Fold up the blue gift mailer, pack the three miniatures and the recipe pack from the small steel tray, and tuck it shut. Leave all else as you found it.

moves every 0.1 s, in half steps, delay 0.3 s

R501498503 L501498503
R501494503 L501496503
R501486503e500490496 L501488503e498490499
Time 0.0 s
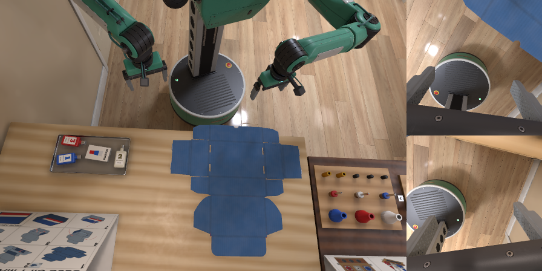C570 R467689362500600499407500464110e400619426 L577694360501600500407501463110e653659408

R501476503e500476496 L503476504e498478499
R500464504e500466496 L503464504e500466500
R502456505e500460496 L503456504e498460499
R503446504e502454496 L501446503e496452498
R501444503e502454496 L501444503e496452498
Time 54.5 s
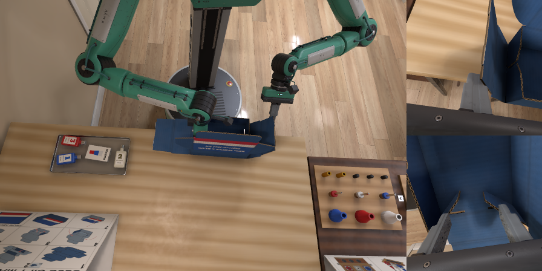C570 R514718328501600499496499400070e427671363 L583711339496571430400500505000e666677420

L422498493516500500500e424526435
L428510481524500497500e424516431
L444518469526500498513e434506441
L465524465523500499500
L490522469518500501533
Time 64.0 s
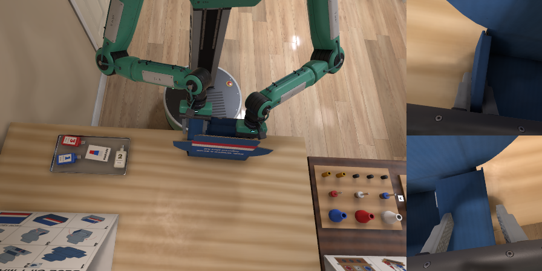C570 R508716324498587450400502507063e430696392 L562732316497587451400500507009e638688398

R493542484499502502474 L501496503497502501513
R489526494 L501488503499502502500
R488510500498500499490 L498480504
R487506502500500500490 L496482503
R486506501501500503490 L497486501
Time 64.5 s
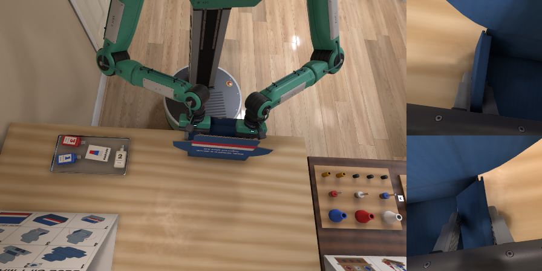C570 R507728317497587450400501508030e431696392 L562732315497587451400501507009e638688398

R492502502501500503490
R496502503500500504490
R497502501500500504491
R499502502501500503491
R499502502501502503493
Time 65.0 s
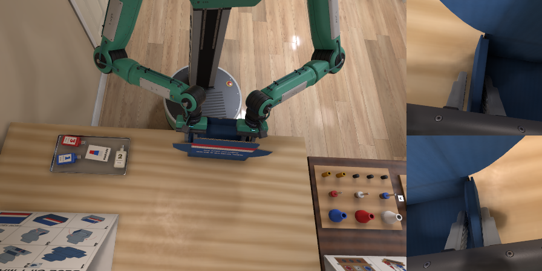C570 R505729317499587450400503507018e428696393 L562729316496587451400500508022e638688397

R499502502499500502495
R499502502499500502495 L501498503
R501502503499500502495
hold
hold
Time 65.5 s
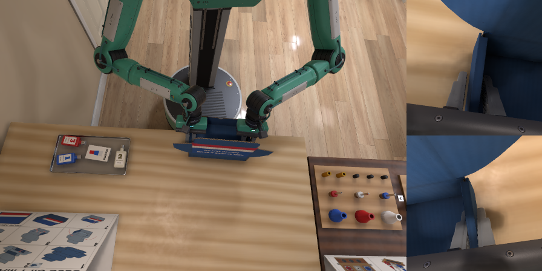C570 R505729317498587450400502507009e428696393 L562729316496587451400499508022e639688398

hold
L501498503
hold
L501498503
hold
L501498503
hold
R501508503500500500506
R501520503
R501528503
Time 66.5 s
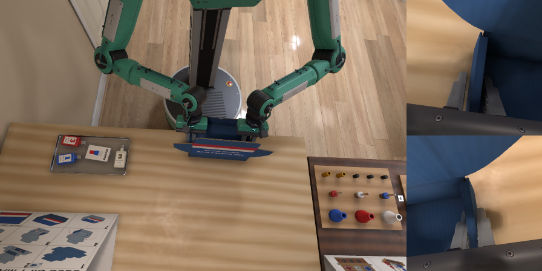C570 R505729317497587450400501507009e429696393 L562729316496587451400499508022e639688398

R501532503
R499532502
R499532502
R499532502498500499510
R500530500498500499503
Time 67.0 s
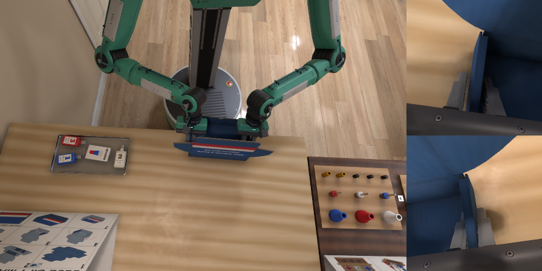C570 R505731317497587450400501507010e429697394 L562729316495587451400499508022e639687398

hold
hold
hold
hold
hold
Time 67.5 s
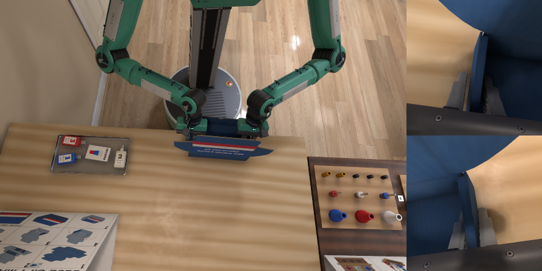C570 R505733318498588453400502507013e429697394 L562729316495587450400499508022e639687398

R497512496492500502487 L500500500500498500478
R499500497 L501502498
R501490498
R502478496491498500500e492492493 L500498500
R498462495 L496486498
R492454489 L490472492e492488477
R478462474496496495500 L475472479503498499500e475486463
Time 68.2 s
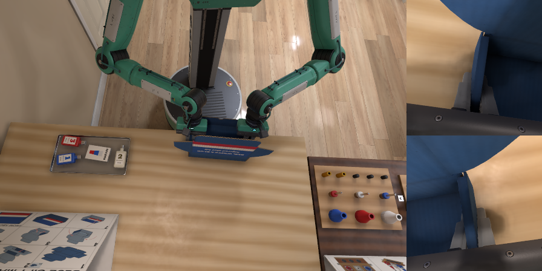C570 R505732317497588453400500508009e430697394 L562729316496587450400500507009e639688398

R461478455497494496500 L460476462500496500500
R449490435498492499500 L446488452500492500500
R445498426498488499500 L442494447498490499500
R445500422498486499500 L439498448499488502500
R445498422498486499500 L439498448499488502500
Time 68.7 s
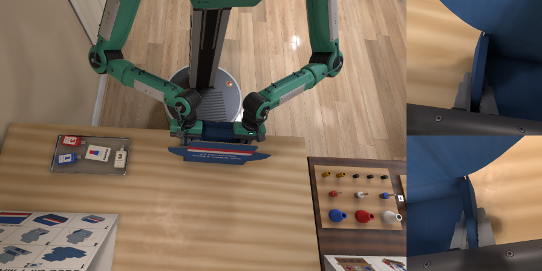C570 R499724310498587450400501505010e425693390 L556724309497587450400500505009e634686392

R444498423500488500500 L439498448499490502500
R449500426500490500500 L441500449500492500500
R460508444498494499500 L452508459500494500500
R474518465 L467516473
R488524484498500499500 L481522485e478494490
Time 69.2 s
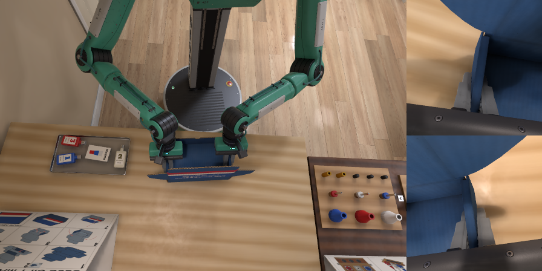C570 R483725289504587450400501493009e418685385 L541724295503587451400500493009e613685381

R497524494500500500517 L490524492499502502517e487496495
R501516498 L496516498
hold
L501500503
R503498504
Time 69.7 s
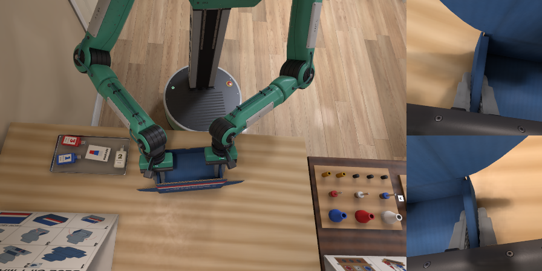C570 R477730281506587450400501491024e418683383 L534729288505587450400500491021e602683377

hold
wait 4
R503496504 L504498502
L505498503
R503496504
hold
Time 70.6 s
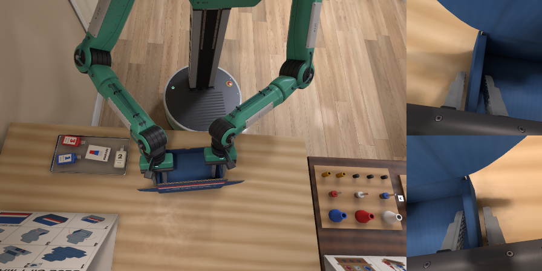C570 R477730281506587450400501491026e418683383 L534729288504587450400500491026e602683377

L501498503
R501496503
R501490503 L501492503502500501500
R501478503503500499500 L502480505504500502503
R501454507505500498500 L501458510508500502500
R499432511510498499507e487472479 L504440514510498503504
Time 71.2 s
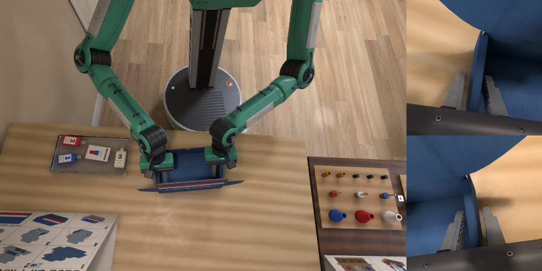C570 R477730281506587450400501491026e418683383 L534729289504587451400500491026e602683377

R496418520513498498500e480466478 L506424515511500504500
R491414529513500498510 L508422514511500506504
R473426540510500499500 L511420509506504506500
R451440548507500499510 L516418504501510507504
R422458555506502501500 L525418500494526506500e548474488
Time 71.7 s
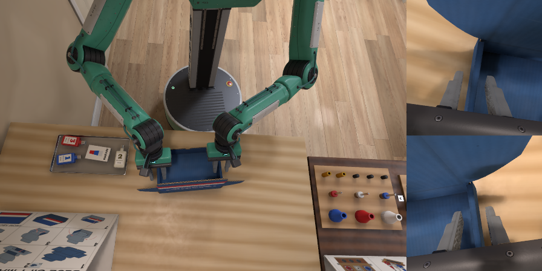C570 R477715284508590457401504490042e415678380 L535716291502590457400498491036e604680374

R399472558508506502500 L531422497490542506500e566472493
R396500557520514504500 L536436493488550505500
R404526550531520506500 L536450493487554507506
R419548540527516506500 L536458488485554506500
R434556532516510504500 L536464488484554505504
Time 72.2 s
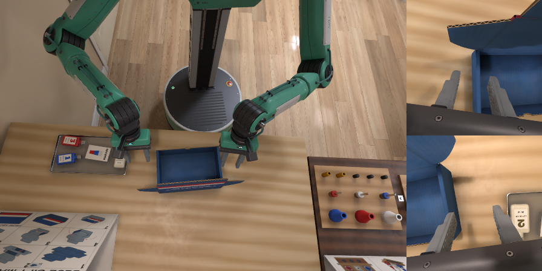C570 R458703297506593463400504494053e400669387 L540695291487589456401492514040e614674372

R455548523 L534468489484554505500
R475534516502502501500 L533472491484554505500
R491516509 L530478491484546505500
R498504504 L526484489486538504500
L520488493489530503500
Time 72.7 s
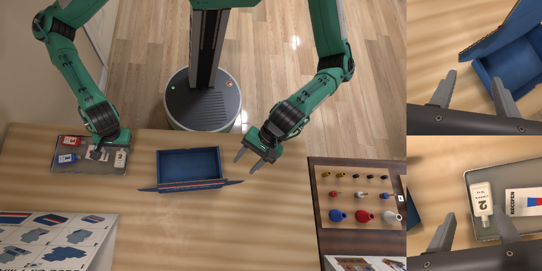C570 R441715305500598478400501504053e392664396 L549686288462582457420494560050e631670374

L516490495492524502500
L509494500495514502500
L504496502
hold
hold
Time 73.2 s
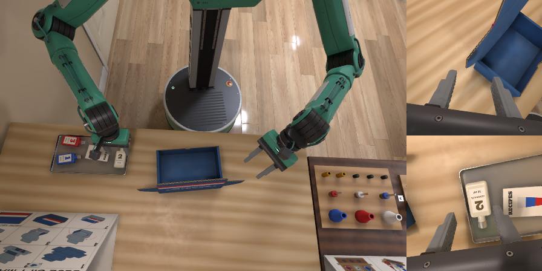C570 R440717306500598479400501504053e391664397 L554682285448577463442499581050e638667376

R497510501
R492522498
R490534497
R489540496500502500500
R494540494
R498536495
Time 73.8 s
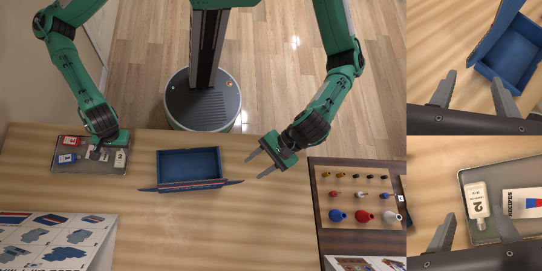C570 R439719306500598479400501504053e392665398 L554682285447576463442500581050e638667376

R502530496
R502524496
R503512499
R502506501
R502506501500500500478
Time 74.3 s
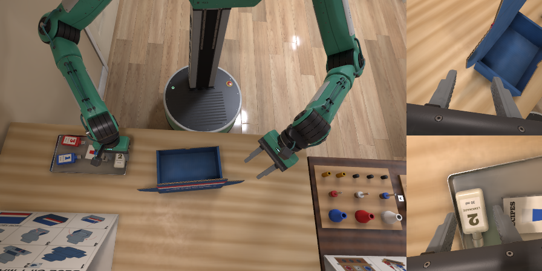C570 R437729304500598479400501505053e394669398 L554682285447576463442500581050e638667376

hold
hold
hold
hold
hold
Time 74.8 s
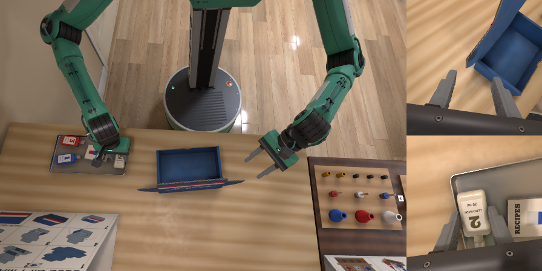C570 R438730303501598479400502505040e395669397 L554682285447576463442500581050e638667376

R498490508
R498474512
R499448513
R507430513
R530422508
R557426500502498501500
R587434491
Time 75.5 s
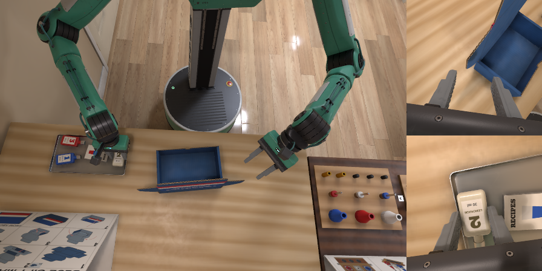C570 R437726305500598479400501505039e393667398 L554683285447576463442500581050e638667376

R608444487500496500500
R618452485500490500500
R621462484500484500500e573520426
R624472482498484499500e579518427
R624482482498488499500e586520431
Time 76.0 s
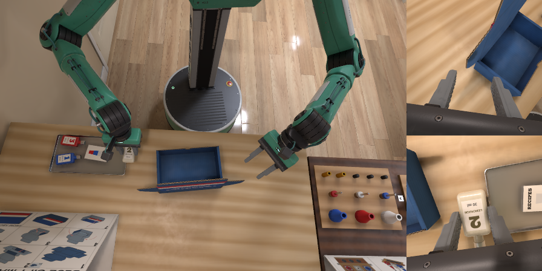C570 R454708303500598479400501504039e399668388 L554682285447576463442500581050e638667376

R628492484498492499500e595520436
R630498485
R629502487500498500500
R624506486499498502500
R609510485
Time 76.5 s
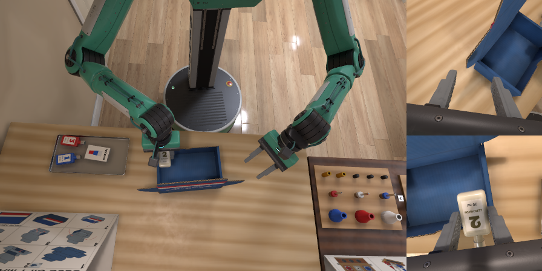C570 R486702298503598479400502492039e419674371 L554682285447576463442500581050e638667376

R591516484498498499500
R555536487
R523554488
R505570491
R499574493
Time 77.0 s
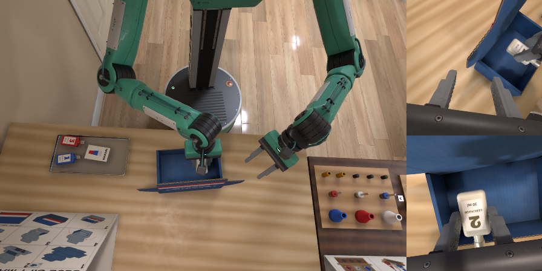C570 R517705293503598479400501491039e444676360 L555682285447576463442500581050e638667376

R499568497
R501554498
R501542498
R500534500500500500510e504502500
R500518500
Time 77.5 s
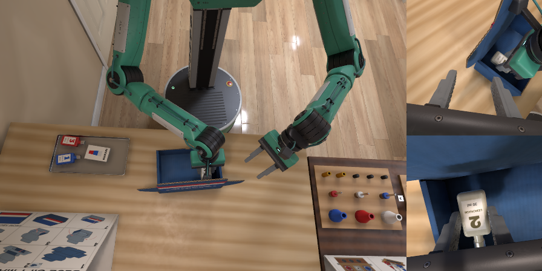C570 R520723290503598479400501491039e448681362 L554682285447576463442500581050e638667376

hold
R499496502
hold
hold
hold
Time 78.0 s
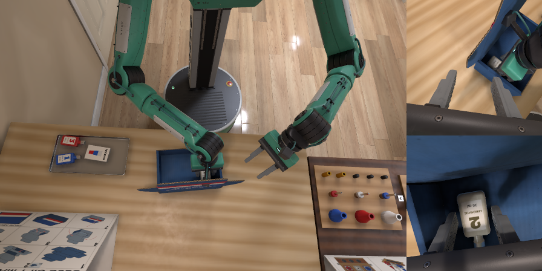C570 R520730290503598479400501491049e449682363 L554682285447576463442500581050e638667376

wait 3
R499498502
hold
hold
R498490504
R498480504
R498464504
R500448504
R499430506
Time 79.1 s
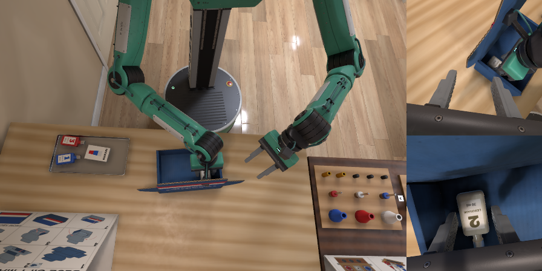C570 R520729290503598479400501490049e449682363 L554682285447576463442500581050e638667376

R498416508
R495416513
R487428520500498500500
R455452523500494500500
R420472524500490500507
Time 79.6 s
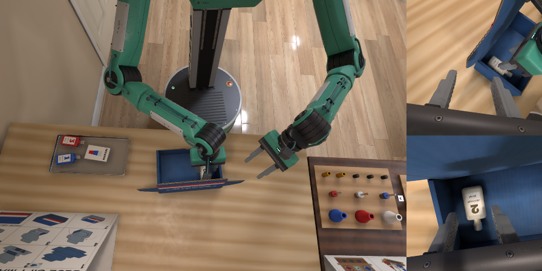C570 R519713291503598479400501490049e447679360 L554682285447576463442500581050e638667376

R392484525500486500500
R379488525500484500500
R376494523502482501500e392474546
R375496524502480501500
R376498525500476500500
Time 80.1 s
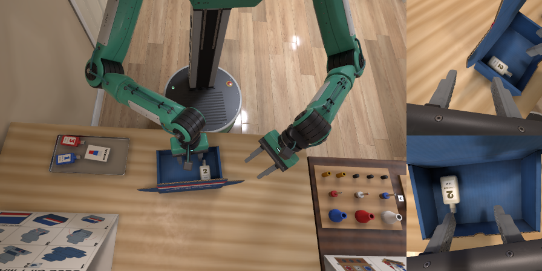C570 R501703297505598479402501482056e433676364 L554682285447576463442500581050e638667376

R378500526500470500500
R378504526502464501500
R377504528500458500500
R377504528500454500500
R379504529500450500500
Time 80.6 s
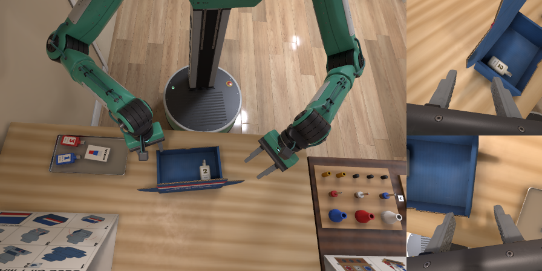C570 R468702303510598480408501460056e404667380 L554682285447576463442500581050e638667376

R380508527500448500500
R378508526500446500500
R378510526500446500500
R378510526500446500500
R379512529500450500500
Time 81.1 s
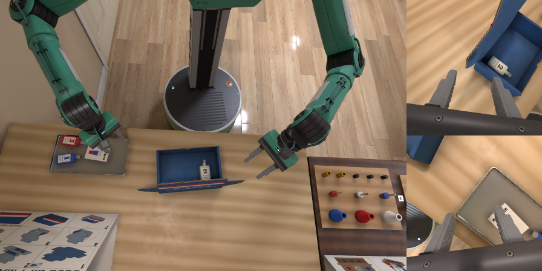C570 R436705310517598486435501424056e384651398 L554682285447576463442500581050e638667376

R382514528499456502500
R392520525497466501500
R408526522500474500500
R423534519500480500500
R434538516499484502500
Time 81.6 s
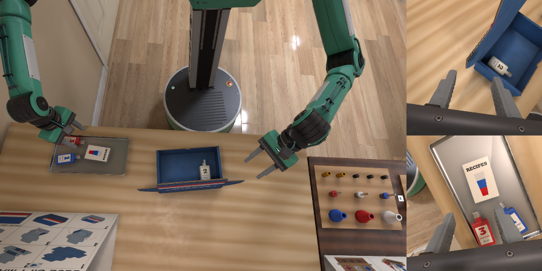C570 R403708317521598494473500404056e375636409 L554682285447576463442500581050e638667376

R455530512499490502500
R475516509
R490504506500498500500
hold
hold
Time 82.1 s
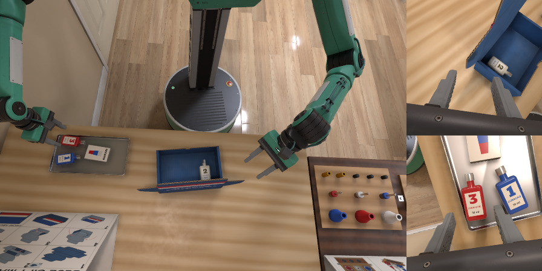C570 R386717320522597497488500401056e375635411 L554682285447576463442500581050e638667376

hold
hold
hold
R505496503
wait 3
R507514499499500502495
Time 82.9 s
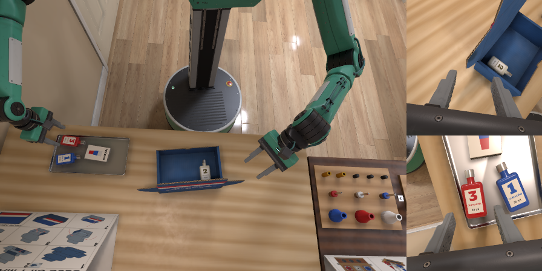C570 R385717321522597497488500401056e375635411 L554682285447576463442500581050e638667376

R514532496
R516544495
R514544496500502500500
R512540500
R510532503
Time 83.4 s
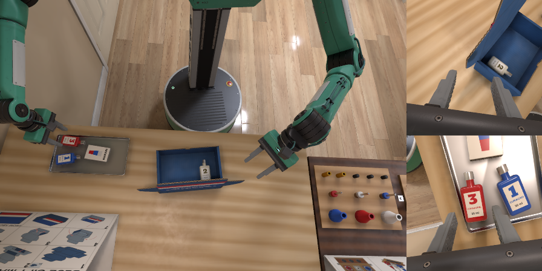C570 R387721320522598497488500401051e375638411 L554682285447576463442500581050e638667376

R507518504
hold
hold
R503502504500500500480
hold
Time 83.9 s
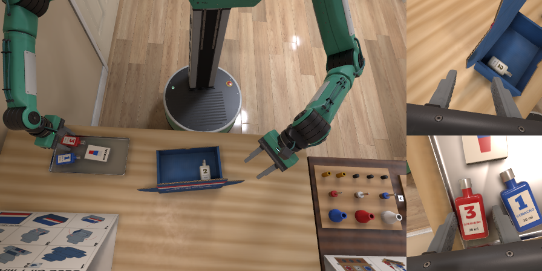C570 R389730319522598497487500401051e378645409 L554682285447576463442500581050e638667376

hold
R502500501
hold
hold
R496488503
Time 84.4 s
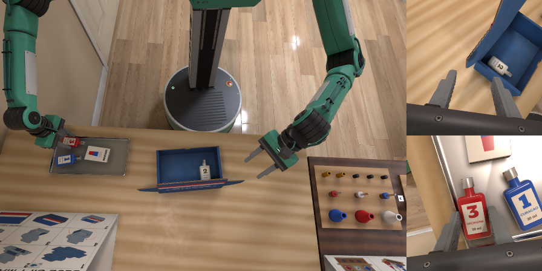C570 R389730319521598497488500401040e378645409 L554682285447576463442500581050e638667376

R491472504
R488448505
R495430504
R523424499500506500500
R554428493500512500500
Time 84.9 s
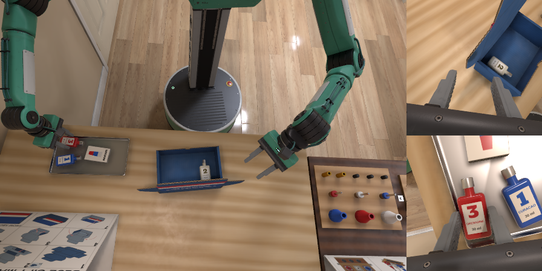C570 R388728319522598497487500401040e377643409 L554682285447576463442500581050e638667376

R586438486500520500500
R608450482500528500500
R621464480500540500500e513524477
R623474481501550498500
R618480481501556498500
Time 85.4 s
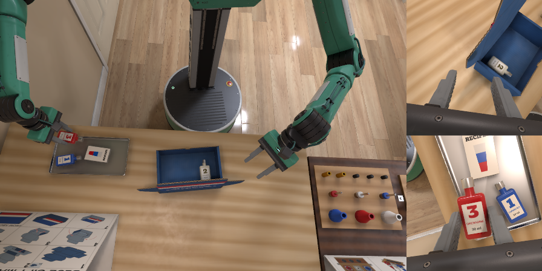C570 R397711318521598495479500402040e375635410 L554682285447576463442500581050e638667376

R613484482500560500500
R608486482500560500500
R610488483500560500500
R614490483500560500500
R620490482500558500500
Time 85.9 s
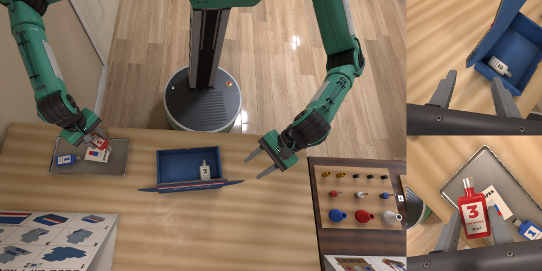C570 R428705312517598487438500421040e379644403 L554682285447576463442500581050e638667376

R624492479500550500500
R624494477500540500500
R627496481500532500500
R628498484498524499500
R628502484498520499500
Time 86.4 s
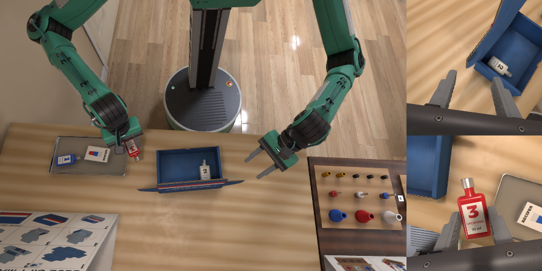C570 R458703306509598481407501462040e394661388 L554682285447576463442500581050e638667376

R626506483500518500500
R613510482500516500500
R594516483498512499500
R558534486498506499500
R526552487e528512495
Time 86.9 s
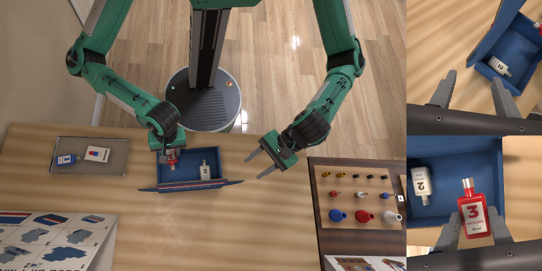C570 R491704300505598480401501485040e421674370 L554682285447576463442500581050e638667376

R506568489e511514504
R501576494
R501570498
R501556498
R501542498
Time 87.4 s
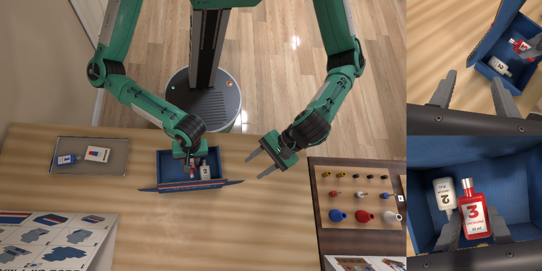C570 R505715296503598479400501490040e433678366 L554682285447576463442500581050e638667376

R500532500499502502510
R500518500
R500504500500500500500
hold
hold
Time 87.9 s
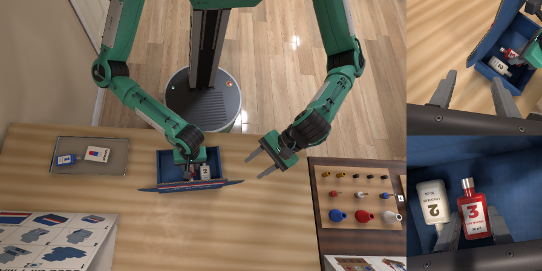C570 R505730295503598479400501490041e435683369 L554682285447576463442500581050e638667376

hold
hold
hold
R498498504
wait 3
R499490502
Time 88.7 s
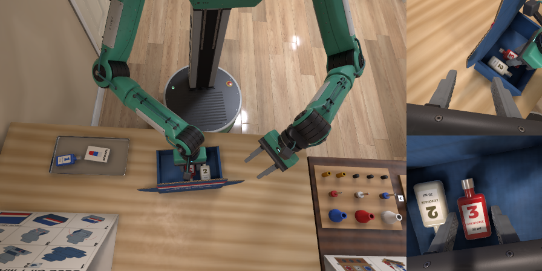C570 R505730295503598479400501490050e435683369 L554682285447576463442500581050e638667376

R499480502
R500464504
R499448506
R498426508
R497414510
R496418511
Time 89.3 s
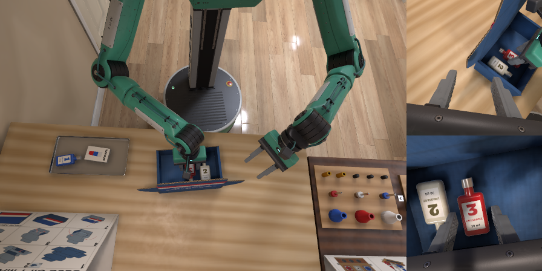C570 R505727295503598479400501490050e435682369 L554682285447576463442500581050e638667376

R487430516500498500500e485474485
R454452513500494500500
R416472508500488500507
R387486506502482501500
R377488503500480500500
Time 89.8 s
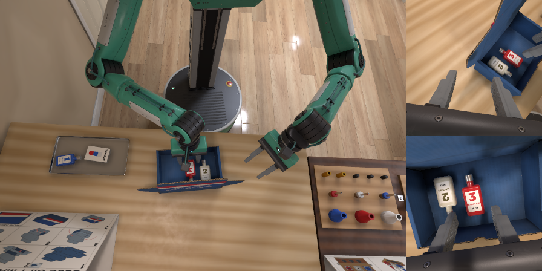C570 R503707297503598479401501490050e431677365 L554682285447576463442500581050e638667376

R375492504500478500500
R375496504500474500500
R375498504500466500500
R376500505500458500500
R382502506500448500500
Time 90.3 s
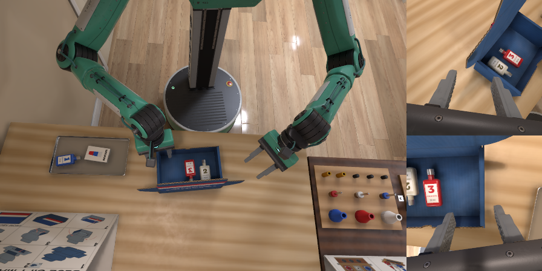C570 R475703298507598479403501474057e409669376 L554682285447576463442500581050e638667376

R394504505500442500500
R404502504500440500500
R412504506500440500500
R416506506499440502500
R417506505499440502500
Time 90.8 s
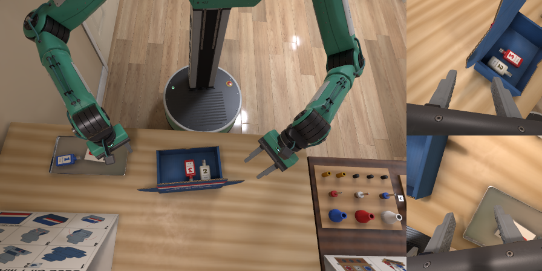C570 R444703299515598483422501438057e390656390 L554682285447576463442500581050e638667376

R416506504498438499500
R410508505498438499500
R400512507499442502500
R394516505499446502500
R401526505499458502500
